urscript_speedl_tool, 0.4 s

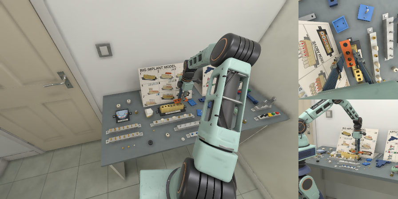R 240 652 599, 0 100 -1, 24 -1 -97, 34. Base. Camera 741, 0 74 67, 100 0 0

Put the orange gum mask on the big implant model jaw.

speedl(in_tool([0.000, 0.000, 0.000, 0.00, 0.00, 0.00]), a=5)
rq_move(203)
set_base([0.007, 0.015, 0.000])
